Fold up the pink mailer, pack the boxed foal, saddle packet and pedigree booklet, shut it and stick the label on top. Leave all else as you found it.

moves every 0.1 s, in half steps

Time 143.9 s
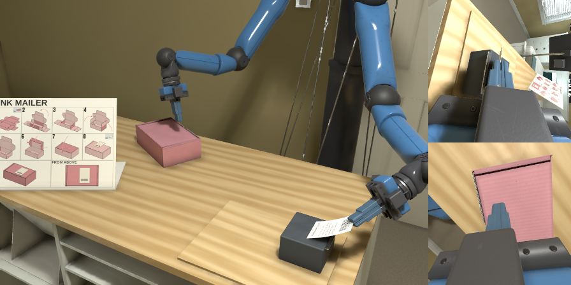C526 R468653605518594471415500447000e524610665 L580649447417543466447421530000e627611546

L499448501
L497470500
L499490499
hold
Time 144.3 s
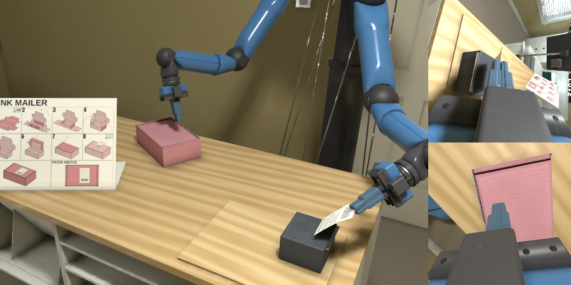C526 R468653605519594471415500447000e524610665 L579642447417544466446421531000e627611547

hold
hold
hold
L500498500
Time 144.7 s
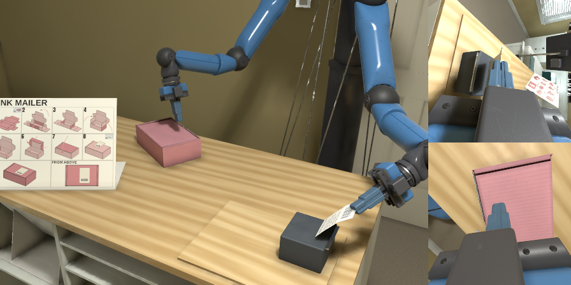C526 R468653605518594471415500447000e524610665 L580642447416544466447421531000e627611547

L501498501
hold
hold
hold
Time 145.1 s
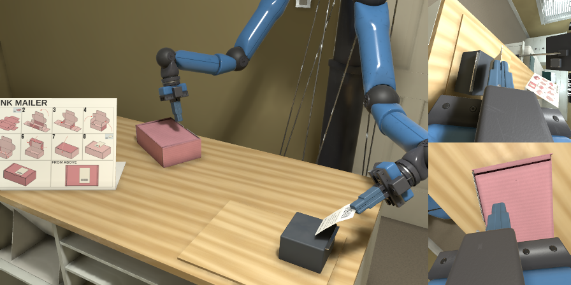C526 R468653605518594471415500447000e524610665 L580642447416544466447421531000e627612547

B501497500
B503489501
B507477502
B510466503
